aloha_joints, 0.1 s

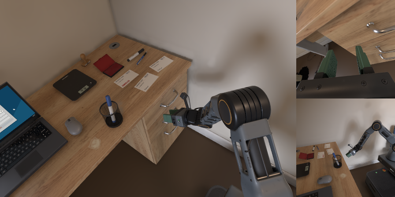R joints 39 44 112 -62 -52 48, 548 -229 103, 90 17 -41, 0 -92 -38, 44. Torso joints 275. Camera 203 193 887, 49 -43 -76, -77 -63 -13
[0.685, 0.763, 1.959, -1.081, -0.912, 0.839, 0.46, 0.275]

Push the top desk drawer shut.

[0.693, 0.750, 1.977, -1.091, -0.914, 0.843, 0.89, 0.275]
